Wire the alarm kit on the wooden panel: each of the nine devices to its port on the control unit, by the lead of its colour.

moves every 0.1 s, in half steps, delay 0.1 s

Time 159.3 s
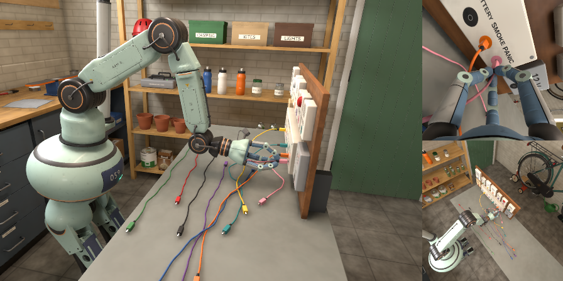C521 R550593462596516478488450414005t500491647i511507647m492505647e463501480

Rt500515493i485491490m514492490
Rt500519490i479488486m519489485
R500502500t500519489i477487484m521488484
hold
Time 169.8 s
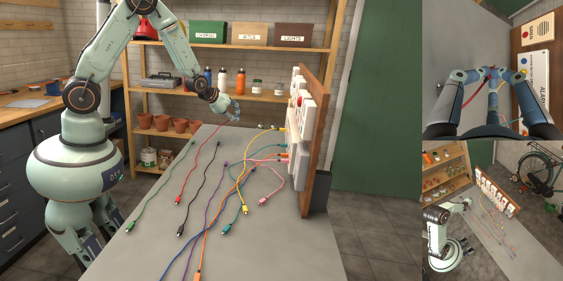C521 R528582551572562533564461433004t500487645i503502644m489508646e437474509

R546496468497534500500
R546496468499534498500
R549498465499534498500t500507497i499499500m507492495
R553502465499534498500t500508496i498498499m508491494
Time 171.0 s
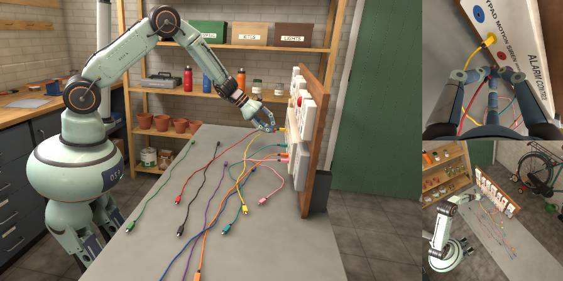C521 R562588531576562481510460409004t500487645i504502645m489507646e455492517

R504504499
hold
hold
hold
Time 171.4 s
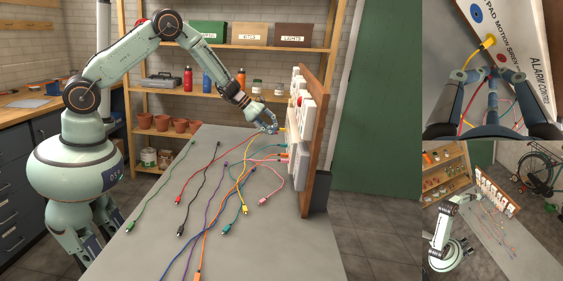C521 R563589531576562481510460409005t500487645i504502645m488507646e456492517

R510500497498502494500
R520502498497504490500
R523502498499504491500
R519500496500502493500
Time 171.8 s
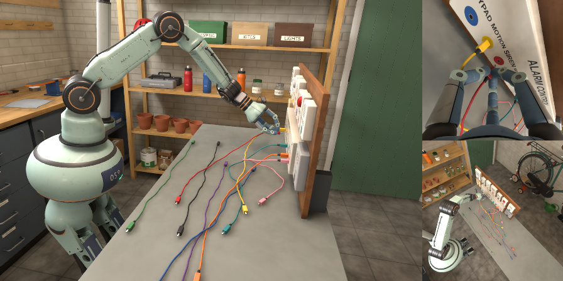C521 R566589530579558479506459409005t500487645i504502645m488507646e458495518

R517500496
R512502496499500498500
R510500497
R509498499i500499500m507492495
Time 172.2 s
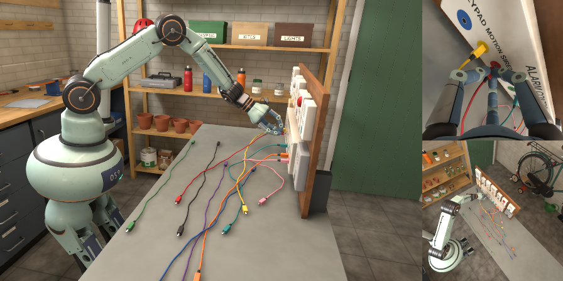C521 R569589530580556479505459409005t500487645i504502645m488507646e459497518

R508500497t500507497i499498500m508492495
Rt499508496i498497499m509492494
hold
hold
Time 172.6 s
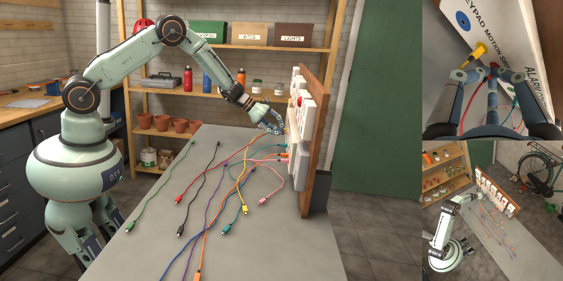C521 R569588530580556479505459409004t500487645i504502645m488507645e459497518

Rm509492494
Rt499509495i497497498m510491494
R507504495t499512494i495496496m513490492
R509506496t499512494i494496496
R511506495t499512494
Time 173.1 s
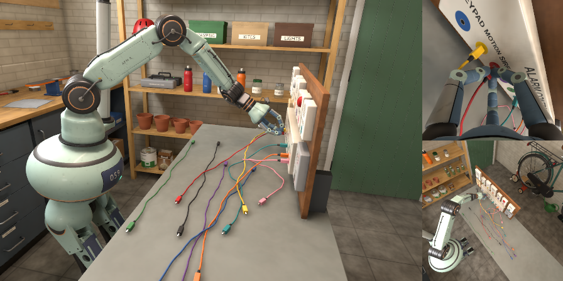C521 R569589530580556479505459409004t500487645i504502644m488506645e459497518

R514506495t499512494i495496497
R514508495
hold
hold
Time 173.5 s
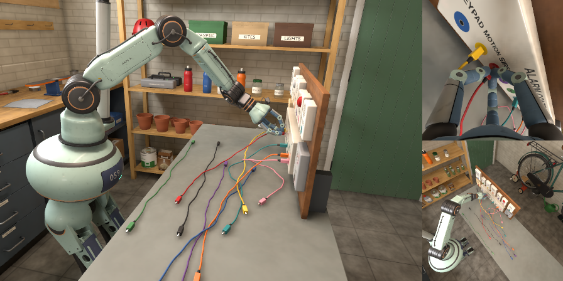C521 R570589529580556479505459409004t500487645i503501644m488506645e460498518

R504508495497500492500t499510495i497497498m512491493
R498510497496500483500t500504498i499499499m505496497
R493510497494498477500t500499500i500501500m499500500
R488510501492496471500t500497500i502502500m497501500
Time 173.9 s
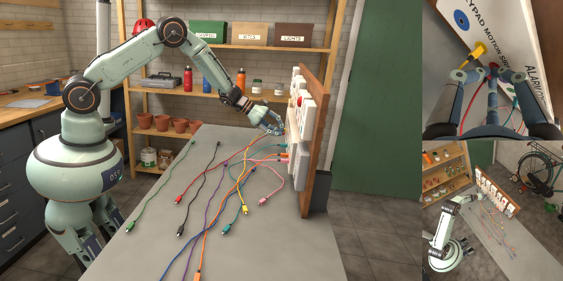C521 R569589529586547478501456410005t500486645i504501644m488507646e460499519

R482510506492496469500t500497500i503502500m497501500
R479510508494498467500
R480510507492498469500
R483510504491496470500t500501500i503502500m500499500
